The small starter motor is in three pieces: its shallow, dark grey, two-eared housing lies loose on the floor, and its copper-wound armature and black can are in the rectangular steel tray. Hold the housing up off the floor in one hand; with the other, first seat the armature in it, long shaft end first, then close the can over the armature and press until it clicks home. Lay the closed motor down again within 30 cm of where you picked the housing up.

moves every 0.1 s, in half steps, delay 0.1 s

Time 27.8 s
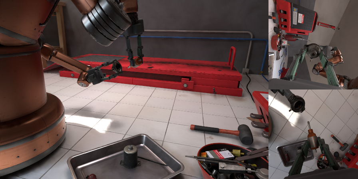C518 R509535475513599508577485563037e493492384 L478552505579458455459410514055e361520525

R513450565488452504500e614396566
R505456564488454504500e591412570 L499488504488494497500
R484476563490464503500e561440569 L499494502496498499500
R461498556495474502500e540462563 L500498500
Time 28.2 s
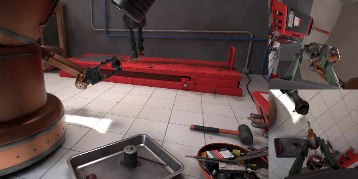C518 R510528485510599503559492581037e508478395 L478550506580453463457412520055e361520521

R448518546497484501500e519488550
R446524535500492500500e503504537
R459520523e495512524
hold
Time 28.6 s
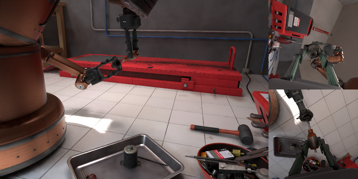C518 R502531491509600503553493585037e510477402 L478550506580452463457412520055e361520521

hold
hold
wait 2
R494504504500502500500
R489510511
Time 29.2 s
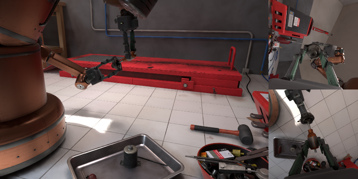C518 R501532492509600503553493584037e510477403 L478550506580453463457412520055e361520521

R482514512
R480512512
R482508508
R486506508
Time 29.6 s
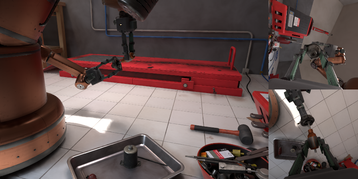C518 R499534494509600503554493584037e509479405 L478550506580453463457412520055e361520521

R489504506
R492504503
R494504500
R495504496
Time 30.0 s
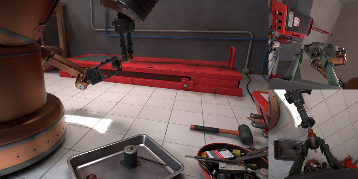C518 R497535495509600503554493584037e508480406 L478550506580453463457412520055e361520521

R493500495
R491496494
R493498495
R495502496
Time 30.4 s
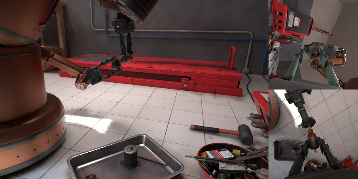C518 R496535494509600503554492584037e508480405 L478550506580453463457412520055e361520521

R498500499497496501500
R500496506495490502500
R503496510492486503500
R506500513490482505500
